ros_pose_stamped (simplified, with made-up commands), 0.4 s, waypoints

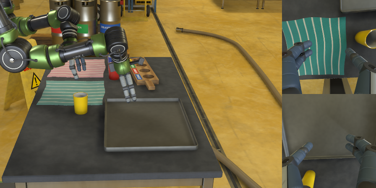R 585 -132 118, 25 -3 -97, 17 -98 7, 78, tips 0 -48 145, 12 47 147, -12 47 147. L 364 72 122, 22 3 -97, -7 -100 -5, 77, tips 0 48 146, 12 -47 147, -12 -47 147. Base. Camera 646 -1537 729, -1 92 -40, 100 2 2
right_pose: {position: {x: 0.5853, y: -0.1323, z: 0.1179}, orientation: {x: 0.988, y: 0.091, z: 0.124, w: 0.026}}
right_gripper: {position: 0.0777}
right_thumb: {thumb_x: 0.0000, thumb_y: -0.0480, thumb_z: 0.1455}
right_index: {index_x: 0.0115, index_y: 0.0468, index_z: 0.1466}
right_middle: {middle_x: -0.0115, middle_y: 0.0468, middle_z: 0.1466}
left_pose: {position: {x: 0.3636, y: 0.0725, z: 0.1215}, orientation: {x: -0.993, y: 0.038, z: -0.111, w: 0.019}}
left_gripper: {position: 0.0773}
left_thumb: {thumb_x: 0.0000, thumb_y: 0.0476, thumb_z: 0.1459}
left_index: {index_x: 0.0115, index_y: -0.0468, index_z: 0.1467}
left_middle: {middle_x: -0.0115, middle_y: -0.0468, middle_z: 0.1467}
base: {forward: 0.0000, left: 0.0000, turn_left: 0.000}

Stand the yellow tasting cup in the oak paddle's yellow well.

right_pose: {position: {x: 0.5390, y: -0.1515, z: 0.1316}, orientation: {x: 0.991, y: -0.004, z: 0.131, w: 0.001}}
right_gripper: {position: 0.0782}
right_thumb: {thumb_x: 0.0000, thumb_y: -0.0487, thumb_z: 0.1455}
right_index: {index_x: 0.0115, index_y: 0.0472, index_z: 0.1466}
right_middle: {middle_x: -0.0115, middle_y: 0.0472, middle_z: 0.1466}
left_pose: {position: {x: 0.3865, y: -0.0620, z: 0.1239}, orientation: {x: -0.985, y: -0.110, z: -0.130, w: 0.013}}
left_gripper: {position: 0.0779}
left_thumb: {thumb_x: 0.0000, thumb_y: 0.0479, thumb_z: 0.1459}
left_index: {index_x: 0.0115, index_y: -0.0472, index_z: 0.1467}
left_middle: {middle_x: -0.0115, middle_y: -0.0472, middle_z: 0.1467}
